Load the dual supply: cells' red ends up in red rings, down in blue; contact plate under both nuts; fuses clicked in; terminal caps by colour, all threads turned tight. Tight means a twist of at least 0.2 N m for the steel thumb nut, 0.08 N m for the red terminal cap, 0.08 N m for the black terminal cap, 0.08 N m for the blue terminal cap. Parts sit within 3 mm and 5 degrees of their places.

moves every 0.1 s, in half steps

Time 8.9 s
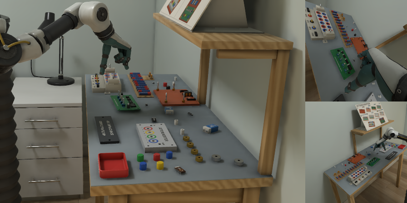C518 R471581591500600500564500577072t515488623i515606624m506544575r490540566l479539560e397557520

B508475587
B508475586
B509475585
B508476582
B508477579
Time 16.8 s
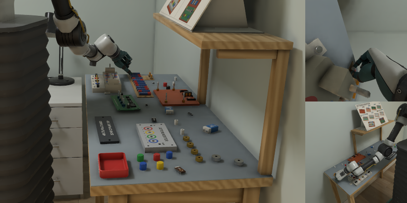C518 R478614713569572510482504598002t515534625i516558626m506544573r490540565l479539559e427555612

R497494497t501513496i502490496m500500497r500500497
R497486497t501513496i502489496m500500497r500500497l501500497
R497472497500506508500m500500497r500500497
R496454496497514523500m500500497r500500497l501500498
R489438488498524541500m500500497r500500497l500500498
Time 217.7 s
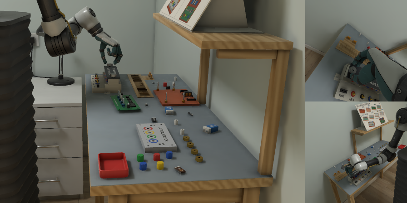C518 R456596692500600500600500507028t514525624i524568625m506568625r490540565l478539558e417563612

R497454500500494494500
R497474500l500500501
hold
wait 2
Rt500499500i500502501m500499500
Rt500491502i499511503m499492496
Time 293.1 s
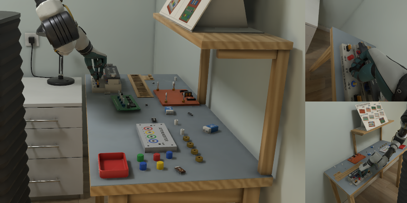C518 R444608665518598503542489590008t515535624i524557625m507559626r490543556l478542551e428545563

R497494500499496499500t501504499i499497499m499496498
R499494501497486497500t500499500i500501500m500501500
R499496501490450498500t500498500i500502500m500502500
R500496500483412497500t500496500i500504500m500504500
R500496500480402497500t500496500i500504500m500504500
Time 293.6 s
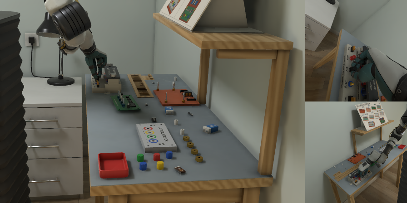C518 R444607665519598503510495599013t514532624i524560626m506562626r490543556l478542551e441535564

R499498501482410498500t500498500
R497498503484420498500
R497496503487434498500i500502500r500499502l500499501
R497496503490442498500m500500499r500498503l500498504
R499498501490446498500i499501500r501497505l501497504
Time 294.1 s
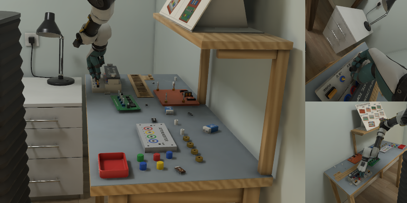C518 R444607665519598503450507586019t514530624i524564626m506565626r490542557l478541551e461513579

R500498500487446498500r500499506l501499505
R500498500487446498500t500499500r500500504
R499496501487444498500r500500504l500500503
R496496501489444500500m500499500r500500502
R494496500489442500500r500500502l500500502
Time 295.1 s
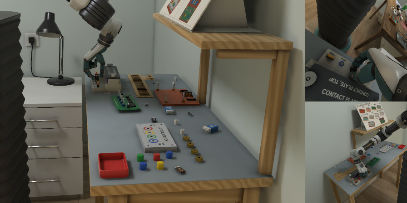C518 R444607665518598504404519480019t514529624i523564626m506564625r490541566l479539559e451536596

R499496501486432497500
R497496500490468498500
R500498497496492499500
hold
hold
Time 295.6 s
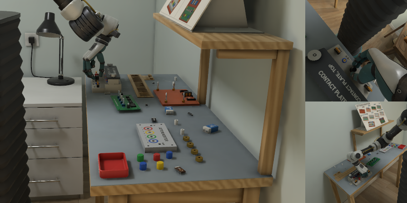C518 R444607665518598503415517451019t514529624i523564626m506564625r490541566l479539559e443545602

R492500491
R482504476
R478504468t501501500
R481500471
R482498484500500500500t501511499
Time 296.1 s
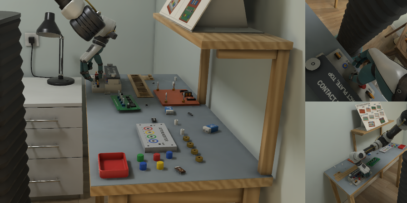C518 R442608661519598503415518451027t516522626i523564626m506564625r490541566l479539559e444543597

R480498494t499512498
R483498505t499509498
R486498514t498504499
R491498520t499498500
R495498521
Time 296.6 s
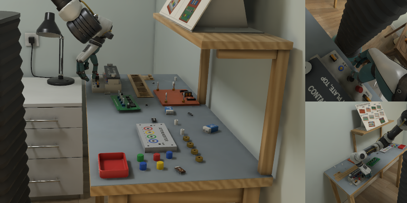C518 R438608661518598503415517451014t515534623i523564626m506564625r490541566l479539559e441546598

R502498520t499495501
R507498521t498492502
R512498516t498490503
R517498509t499488503
R518498496t501488503
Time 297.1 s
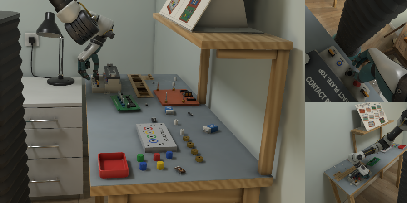C518 R439608666518598503415517451015t512533624i523564626m506564625r490541566l479539559e439548602

R516498488t503489502
R510498479
R505498473t507496501
R498498472t508502500
R491498476t508507499
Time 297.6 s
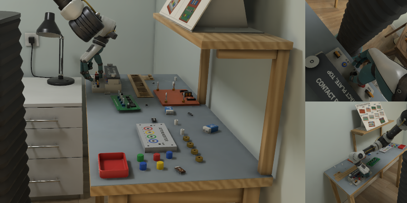C518 R442608662519598503415518451031t514518626i523564626m506564625r490541566l479539559e443544598

R485496484t506510498
R485496495t502510498
R486498505t500508499
R487498512t497503500
R491498517t496501500
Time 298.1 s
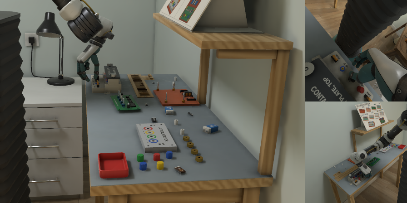C518 R439608660519598503415518451018t519530624i523564626m506564625r490541566l479539559e442545597

R494498523t495499500
R501498524t494497501
R507498524t493494501
R512498516t493490502
R517498509t496488502
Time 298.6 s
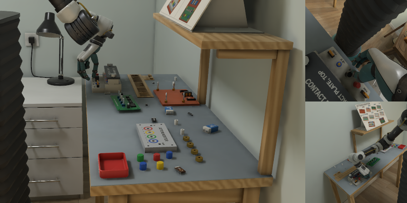C518 R438608665518598503415517451012t513536623i523564626m506564625r490541566l479539559e439548602

R517500498t499488502
R513498488t502491502
R507498479
R500496475t505499501
R498496474t507503500
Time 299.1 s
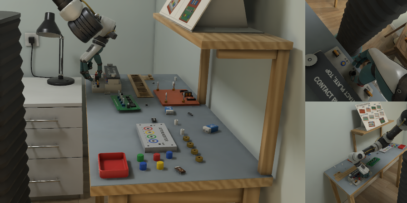C518 R441608663519598503415518451029t508519625i523564626m506564625r490541566l479539559e443545600

R492498477t509508500
R486498483t508513499
R482498490t505515498
R483496502t502514497
R484498512t499509498
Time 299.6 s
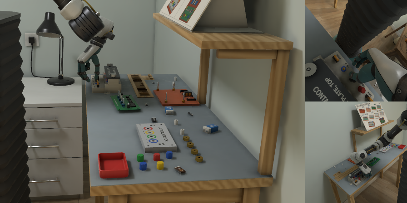C518 R439608660519598503415518451018t519531624i523564626m506564625r490541566l479539559e443544597

R491498520t497501500
R495498521t497497501
R502498520t497495501
R507498521t496492502
R512498516t495490502
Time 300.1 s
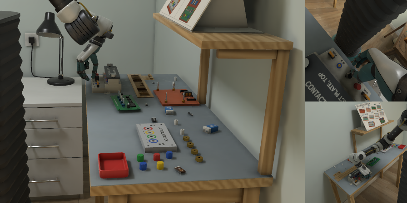C518 R438608664518598503415517451011t518538623i523564626m506564625r490541566l479539559e439548601

R517498509t496487503
R517500498t499486503
R516500488t502487502
R510498485t504490501
Rt507495501
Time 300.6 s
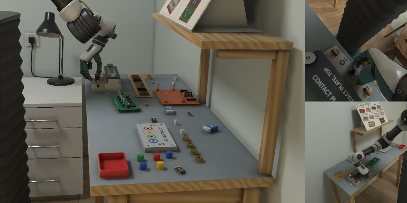C518 R441608665518598503415518451026t509523625i523564626m506564625r490541566l479539559e441546601

Rt508500501
Rt507504500
Rt505507499
R499496493t505509499
R498496483t504511499
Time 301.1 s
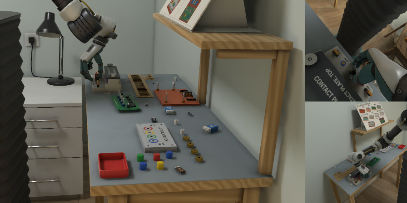C518 R441608664518598503415518451028t515520626i523564626m506564625r490541566l479539559e442546600

R495496477t503512498
R489496477t502514498
R483496486t500513497
R483496494t498509498
R486498505t497499500
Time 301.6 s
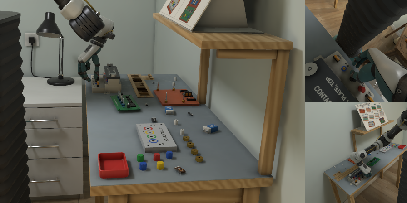C518 R439608660519598503415518451014t518535623i523564626m506564625r490541566l479539559e444544596

R488500514t497495501
R491498520
R495498521
R502498523t497495501
R507498521t497493502
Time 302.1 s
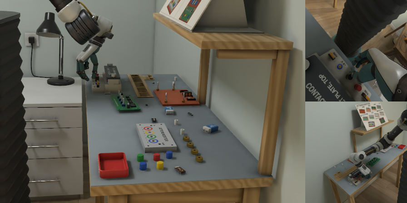C518 R438608664518598503415517451012t517537623i523564626m506564625r490541566l479539559e440547600

R512498516t496490503
R517498509t497487503
R517500498t499486503
R516500488t502488502
R510498479t504491501
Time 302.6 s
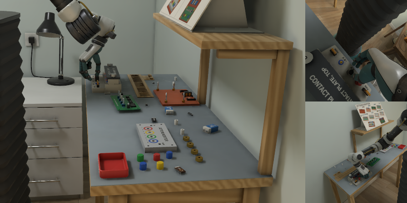C518 R441608665518598503415518451023t509526625i523564626m506564625r490541566l479539559e441547602

R503496475t507496501
R498496474t508502500
R491498476t508507500
R485498484t506511499
R483496494t503512498
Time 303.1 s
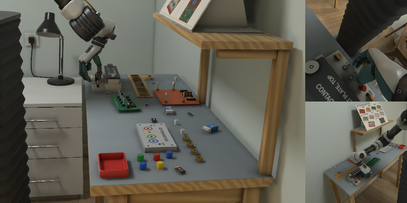C518 R440609660519598503415518451026t518522626i523564626m506564625r490541566l479539559e444544597

R486496505t500510498
R487498512t498506499
R491498520t497501500
R495498521t496498501
R501498521t495496501
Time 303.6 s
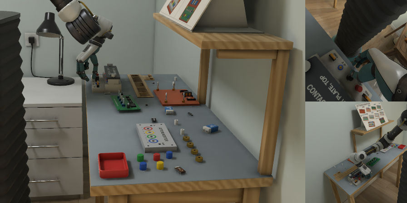C518 R438608662518598503415517451013t519535623i523564626m506564625r490541566l479539559e440547599

R507498521t494493501
R512498516t494490502
R515498510t495487502
R517500500t498486503
R514500489t501488502
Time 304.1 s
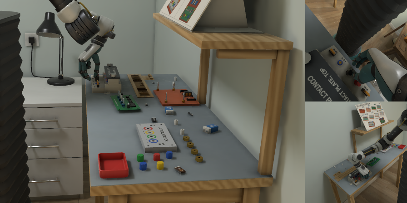C518 R440608666518598503415517451018t510531624i523564626m506564625r490541566l479539559e440547602

R510498479t503491502
R505496473t506496501
R498496474t508501500
R491498476t508506500
R485498484t506511499
